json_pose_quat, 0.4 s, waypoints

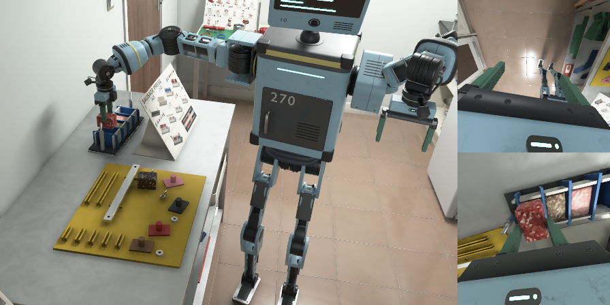R 149 -777 155, -2 -1 -100, -99 -12 2, 50. L 479 354 505, 0 0 -100, 0 -100 0, 110. Base. Camera 1676 225 1130, -81 -24 -54, -33 94 7
{"right": {"position": [0.149, -0.777, 0.155], "rotation": [0.010, 0.750, -0.661, -0.004], "gripper": 0.050}, "left": {"position": [0.479, 0.354, 0.505], "rotation": [0.000, -1.000, 0.000, 0.000], "gripper": 0.110}, "base": [0.000, 0.000, 0.000]}

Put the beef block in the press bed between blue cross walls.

{"right": {"position": [0.147, -0.775, 0.150], "rotation": [0.010, 0.744, -0.668, 0.001], "gripper": 0.047}, "left": {"position": [0.479, 0.354, 0.506], "rotation": [0.000, -1.000, -0.001, 0.000]}}
